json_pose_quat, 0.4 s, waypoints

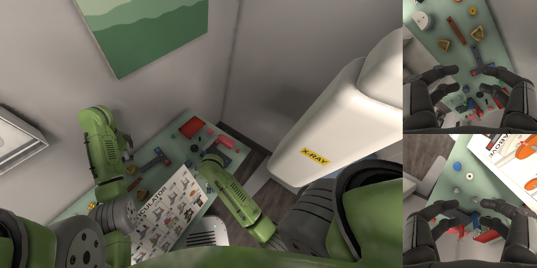R 354 -75 939, 24 -3 -97, 15 99 0, 34, tips 18 -25 131, 18 25 131, -18 25 131, -18 -25 131. L 451 291 1064, 0 0 -100, 99 16 0, 37, tips 18 26 130, 18 -26 131, -18 -26 130, -18 26 130. Base. Head -7 56. Camera 103 -8 1681, 56 -7 -83, -12 -99 0
{"right": {"position": [0.354, -0.075, 0.939], "rotation": [0.122, 0.073, 0.990, -0.008], "gripper": 0.034, "thumb": [0.018, -0.025, 0.131], "index": [0.018, 0.025, 0.131], "middle": [-0.018, 0.025, 0.131], "ring": [-0.018, -0.025, 0.131]}, "left": {"position": [0.451, 0.291, 1.064], "rotation": [0.002, 0.650, 0.760, 0.001], "gripper": 0.037, "thumb": [0.018, 0.026, 0.130], "index": [0.018, -0.026, 0.131], "middle": [-0.018, -0.026, 0.130], "ring": [-0.018, 0.026, 0.130]}, "base": [0.000, 0.000, 0.000], "head": [-0.120, 0.972]}

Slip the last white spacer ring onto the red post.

{"right": {"position": [0.352, -0.074, 0.802], "gripper": 0.035, "index": [0.018, 0.026, 0.131]}, "left": {"gripper": 0.036, "thumb": [0.018, 0.026, 0.129], "index": [0.018, -0.026, 0.130], "middle": [-0.018, -0.025, 0.130]}}
